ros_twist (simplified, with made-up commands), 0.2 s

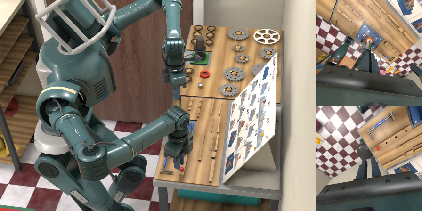R 432 -257 111, 0 0 -100, 35 94 0, 13. L 389 -13 194, 0 -1 -100, 39 -92 1, 3. Base. Camera 630 -1411 1428, -16 73 -67, 98 17 -5

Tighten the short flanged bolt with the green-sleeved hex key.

right_twist: {linear: {x: 0.000, y: 0.000, z: 0.000}, angular: {x: 0.00, y: 0.00, z: 0.00}}
right_gripper: {position: 0.013}
left_twist: {linear: {x: -0.004, y: -0.002, z: -0.017}, angular: {x: 0.00, y: 0.00, z: 0.00}}
left_gripper: {position: 0.004}
cmd_vel: {linear: {x: 0.000, y: 0.000}, angular: {z: 0.00}}
